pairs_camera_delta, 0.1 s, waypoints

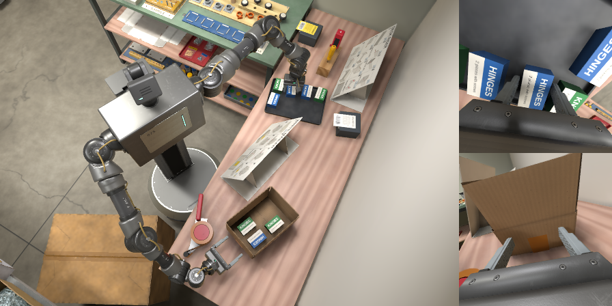R 15 429 1422, 75 -49 44, 64 70 -31, 90. L 355 -360 1797, 1 38 92, -99 -11 6, 64. Base. Camera 2342, -2 -38 -92

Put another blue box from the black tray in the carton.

R: position x=+0 y=+0 z=+0 rotation rx=+0.9 ry=+0.1 rz=+0.0 | L: position x=+0 y=+0 z=+0 rotation rx=-0.1 ry=+0.0 rz=+0.0 grip=-16 | base forward=+1 left=+0 turn_left=+0.0
